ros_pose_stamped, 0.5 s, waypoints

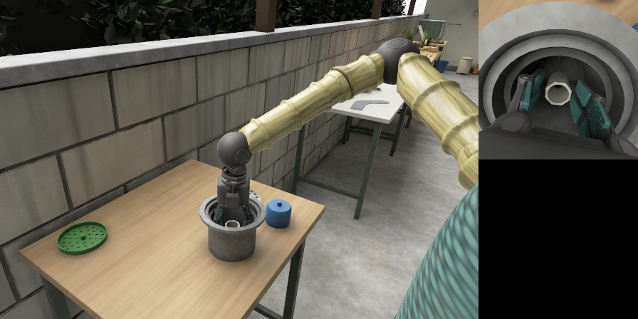R 645 -139 64, 0 0 -100, -76 -65 0, 58. Camera 162 380 622, 60 -67 -44, -73 -68 4
pose: {position: {x: 0.6451, y: -0.1387, z: 0.0643}, orientation: {x: -0.909, y: 0.416, z: 0.002, w: 0.001}}
gripper: {position: 0.0580}

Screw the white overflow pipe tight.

pose: {position: {x: 0.6448, y: -0.1388, z: 0.0643}, orientation: {x: -0.997, y: -0.072, z: -0.001, w: 0.000}}
